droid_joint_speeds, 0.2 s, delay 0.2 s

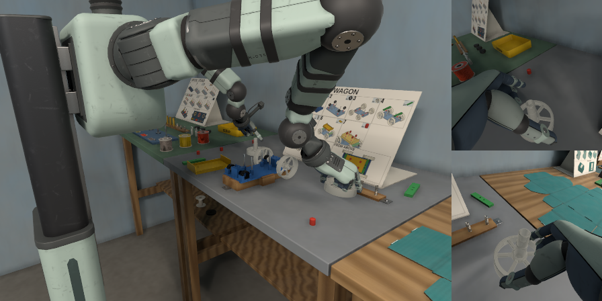R joints 108 55 39 124 49 54 47, 474 -301 75, 48 33 -81, 43 -90 -11, 49, tips 13 -3 105, 13 81 106, 6 37 54, -9 35 49. L joints 102 10 36 84 58 30 76, 624 216 73, 58 -17 -79, -27 -96 0, 60, tips 13 10 103, 13 -88 104, 5 -36 62, -8 -34 55. Torso joints 758. Base. Camera -120 -728 374, 51 81 -28, 84 -54 -4

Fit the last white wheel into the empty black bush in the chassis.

[0.25, -0.47, 0.26, 0.06, 0.40, -1.03, 0.98, 0.58, 0.000, 0.000, 0.000, 0.000, 0.000, 0.000, 0.000, 0.000, 0.000, 0.000, 0.000, 0.000, -0.01, 0.00, 0.00, -0.01, -0.01, 0.01, 0.00, 0.26, 0.000, 0.000, 0.000, 0.000, 0.000, 0.000, 0.000, 0.000, 0.000, 0.000, 0.000, 0.000, 0.005, 0.000, 0.000, 0.00]
